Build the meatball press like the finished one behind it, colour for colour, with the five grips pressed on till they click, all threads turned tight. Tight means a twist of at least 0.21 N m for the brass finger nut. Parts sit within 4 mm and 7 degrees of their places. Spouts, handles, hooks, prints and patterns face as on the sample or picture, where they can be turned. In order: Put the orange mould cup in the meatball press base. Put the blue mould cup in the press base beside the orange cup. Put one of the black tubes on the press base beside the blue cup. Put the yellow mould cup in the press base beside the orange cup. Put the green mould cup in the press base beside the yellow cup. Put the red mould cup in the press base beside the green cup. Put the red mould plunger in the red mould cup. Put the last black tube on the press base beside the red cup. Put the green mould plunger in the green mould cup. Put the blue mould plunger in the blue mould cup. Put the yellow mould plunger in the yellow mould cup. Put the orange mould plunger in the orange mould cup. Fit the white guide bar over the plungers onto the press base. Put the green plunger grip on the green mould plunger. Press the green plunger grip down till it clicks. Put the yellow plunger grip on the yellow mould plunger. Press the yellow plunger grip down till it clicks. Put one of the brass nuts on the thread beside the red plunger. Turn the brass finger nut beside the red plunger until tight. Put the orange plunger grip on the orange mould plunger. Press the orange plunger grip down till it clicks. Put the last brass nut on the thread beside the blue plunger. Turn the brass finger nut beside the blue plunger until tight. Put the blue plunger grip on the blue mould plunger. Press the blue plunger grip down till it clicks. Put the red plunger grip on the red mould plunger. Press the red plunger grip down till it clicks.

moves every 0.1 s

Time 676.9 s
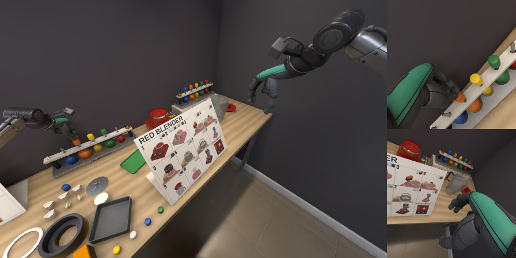C539 R561553344500600500474500597063t515507625i524585625m506585625r490540566l478539559e621540266 L361608361500600501543501410000t515457624i524450625m506451625r490457556l478459551e388565256 E500536

L499518500
hold
hold
hold
L499513500
L499508500
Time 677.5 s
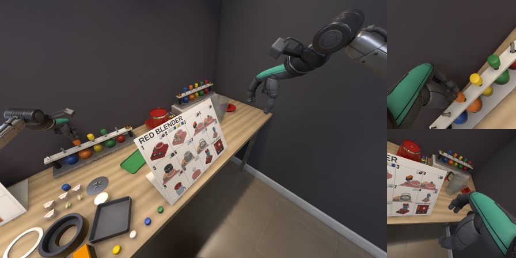C539 R561553345500600500474500597063t515507625i524585625m506585625r490540566l478539559e621540267 L361608362499600502543502410000t515456623i524450625m506450625r490457556l478459551e388565257 E500536

L498502500
L499496500
L499490500t501497498i499500499m500499499r500501501l501500501
L500485500t500509501i500489501m500488501r500501504l501502506
L500484500t500518501i500483501m500484501r500504507l500502505
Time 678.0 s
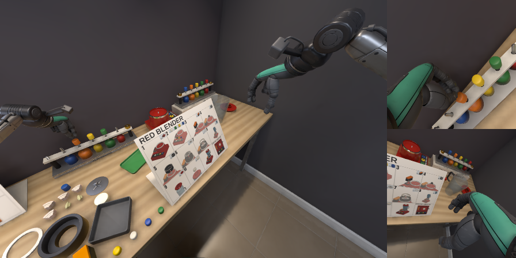C539 R561552344500600500474500597063t515507625i524585625m506585625r490540566l478539559e622540266 L361605361500600500543500410000t515458623i524447625m506447624r490458558l479459553e388564256 E500536

L502487500500501500500t500505501i500497500m500497501r500502507l500501506
L511490502500504500500t500504500i500498499m500498500
L522492503500508500500t500505500i500495500m500494500r500500502l501501502
L536491505500512500500t500513500i500486500m500486500r500500502l501500501
L546489507500516500500t500512500i500488500m500488500
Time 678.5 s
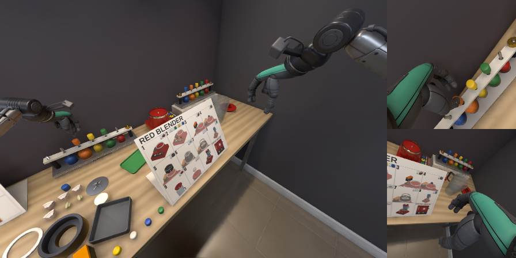C539 R561552344500600500474500597063t515507625i524585625m506585625r490540566l478539559e622540266 L369599362499600500534501406025t515473625i524433626m506432626r490460565l479461559e388563256 E500536

L553489509500518500500l500500501
L554489509499518500500i500497500
L555492509499519499500
L554495509500519499500
L554498508500519499500
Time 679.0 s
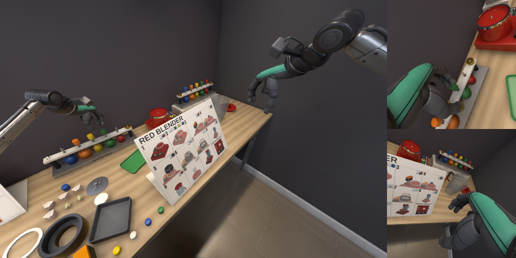C539 R561553344500600500474500597063t515507625i524585625m506585625r490540566l478539559e622540266 L395595366500600500503500400040t515481624i524426626m506426625r490460566l479461560e391565260 E500536

L554499508500518500500
L554500508500518500500
L554502509500519500500
L551509509500518500500e515505516
L547519508500516500500
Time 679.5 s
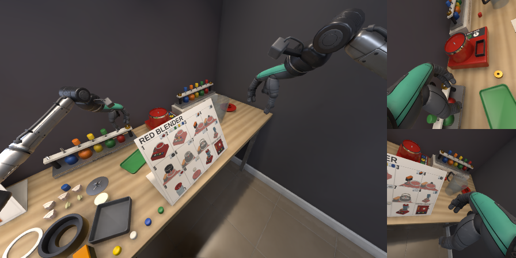C539 R561552344500600500474500597063t515507625i524585625m506585625r490540566l478539559e622540266 L422596371500600500471500404040t515481624i524426626m506426625r490460566l479461560e399568269 E500536

L542531506500514499500
L538537506501513499500
L535542506500512500500
L535542506500512500500
L534541505500512500500
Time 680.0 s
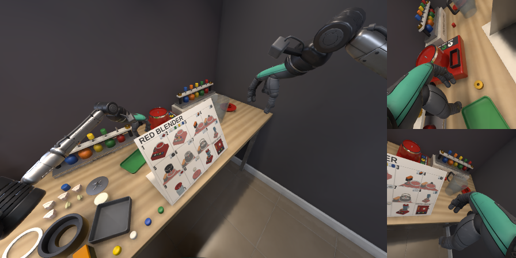C539 R561552344500600500474500597063t515507625i524585625m506585625r490540566l478539559e622540266 L442614374500600499450499413040t515481624i524426626m506426625r490460566l479461560e408575274 E500536

L532538505501511500500
L526530504501509500500
L518521503500506500500
L509511501500503500500
hold
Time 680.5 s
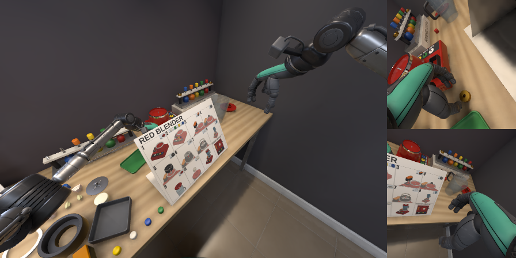C539 R561552344500600500474500597063t515507625i524585625m506585625r490540566l478539559e622540266 L453628375500600499439499421040t515481624i524426626m506426625r490460566l479461560e417578277 E500536

hold
hold
hold
L501510501
L502520502
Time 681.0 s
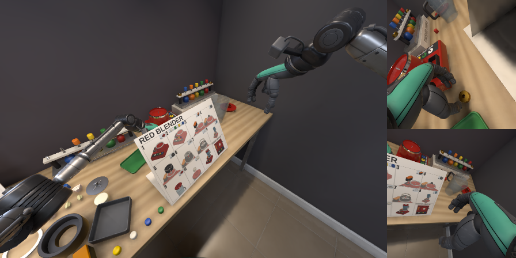C539 R561552344500600500474500597063t515507625i524585625m506585625r490540566l478539559e622540266 L453630376500600500439500421040t515481624i524426626m506426625r490460566l479461560e417579277 E500536

L502526502
L501525502
L501523500
L500520499t500497500i500503500m500503500
L500511498501500500500t500496500i500502500m500502500
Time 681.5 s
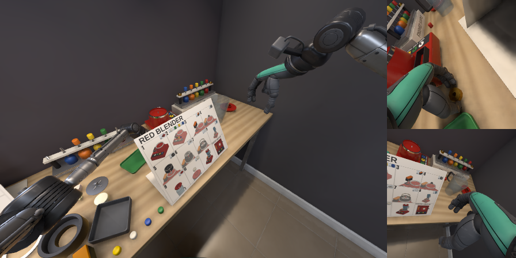C539 R561552344500600500474500597063t515507625i524585625m506585625r490540566l478539559e622540266 L454642376500600500439500421037t515479624i524427626m506427625r490460566l479461560e422581278 E500536

L499504498t500491499i499504499m500504499r500500498l500500498
Lt500496500i500504500m500504500r499500500l501500500
Lt500496500i500505500m500505500
Lt500497500m500504500r500500501l500500501
Lt500496500i500504500m500504500
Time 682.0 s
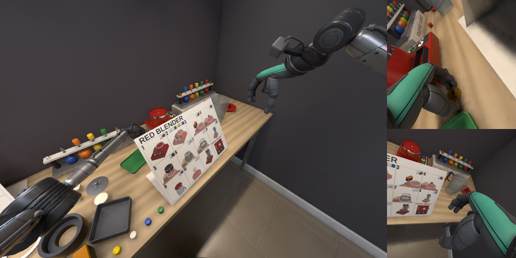C539 R561552344500600500474500597063t515507625i524585625m506585625r490540566l478539559e622540266 L453642376500600500439500421027t515475624i524433625m506433625r490460566l479461560e421582277 E500536

Lt500495499i500502499m500502499r500500499
Lt501490498i499504499m500504499r500500497l500500498
L500500500t501485496i499506498m500505498l501500497
L500494500t501487496r500500497
L500487500t501486497i499507499m500506498r500500497l501499497
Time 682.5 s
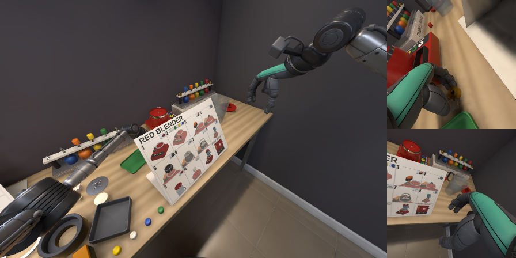C539 R561552344500600500474500597063t515507625i524585625m506585625r490540566l478539559e622540266 L453641375500600500439500421023t515472624i524434625m506434625r490460563l479461557e421582277 E500536

L499477500t501492498i499505499m500505498r500500497
L499471500r500500497l501499498
L499471500t501490497i499506498r500500497l500500498
L500476500t501488497i499507498m500505498l500500498
L500486500t501486496m500506498r500499498l500500498
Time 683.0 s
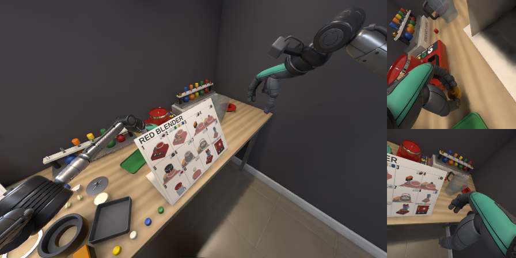C539 R561552344500600500474500597063t515507625i524585625m506585625r490540566l478539559e622540266 L453629376500600501439500421023t515473624i523434625m506435625r490460559l479460553e417579277 E500536

Lr500499498l500499498
hold
Lt501487497r500499499l500499499
hold
L497496498500498500500
L489489496500494500500r499499499
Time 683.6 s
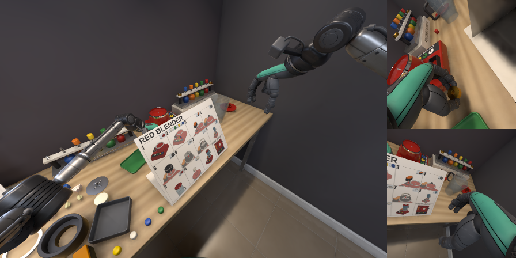C539 R561552344500600500474500597063t515507625i524585625m506585625r490540566l478539559e622540266 L453628375500600500439500420023t515473624i523434625m506435625r490459557l478459551e417579277 E500536

L479480493500489500500
L470472491500485500500e473492485
L466466489500482499500
L464464488500481499500
L464464488499480500500
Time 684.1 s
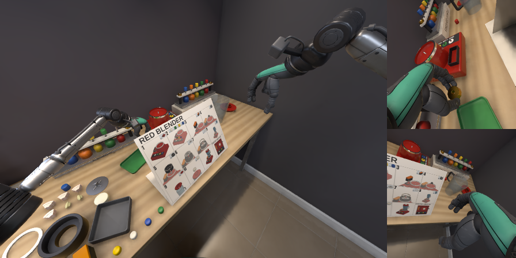C539 R561552344500600500474500597063t515507625i524585625m506585625r490540566l478539559e622540266 L439615371501600501462501408023t515473624i523434625m506435625r490458556l478459551e405576269 E500536

L463464488499480500500
L463466488499481500500
L463468488500481500500
L463473488500481500500
L464480488499481500500
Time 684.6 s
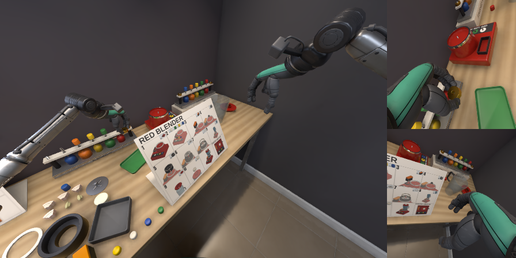C539 R561552344500600500474500597063t515507625i524585625m506585625r490540566l478539559e622540266 L421598365500600501494501400023t515473624i523434625m506435625r490458556l478459551e395570262 E500536

L464487489499481500500
L465494489499480500500
L465498489500480500500
L464499489500481500500
L464500488500481500500
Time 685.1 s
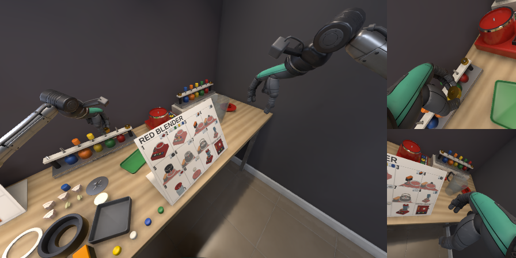C539 R561552344500600500474500597063t515507625i524585625m506585625r490540566l478539559e622540266 L403595360501600501528500404023t515473624i523434625m506435625r490458556l478459551e390567256 E500536

L464500488499481500500
L464500489499480500500
L464500489499480500500
L464500489500481500500
L464500488500481501500
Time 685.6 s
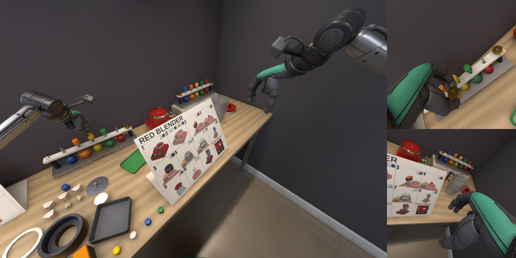C539 R561552344500600500474500597063t515507625i524585625m506585625r490540566l478539559e622540266 L385595354501600500558499419023t515473624i523434625m506435625r490458556l478459551e386564251 E500536

L464502488500481501500e495493495
L464504488500480500500
L464506489500480500500
L464509489499481500500
L465511489499481500500
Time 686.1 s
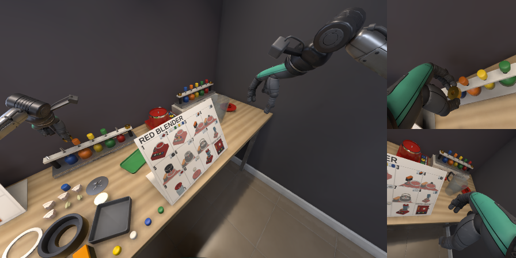C539 R561552344500600500474500597063t515507625i524585625m506585625r490540566l478539559e622540266 L367598349501600500582500443023t515473624i523434625m506435625r490458556l478459551e385562249 E500536

L464512489500481500500
L464513489500480500500
L464513488500480500500
L465513488500481501500
L466512489500482501500
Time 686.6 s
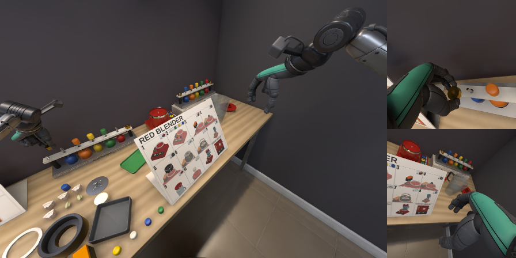C539 R561552344500600500474500597063t515507625i524585625m506585625r490540566l478539559e622540266 L349604343501600500596499473023t515473624i523434625m506435625r490458556l478459551e386564252 E500536

L471510491499484500500
L479507493500488500500
L488505496500493501500
L494502498500497501500
hold
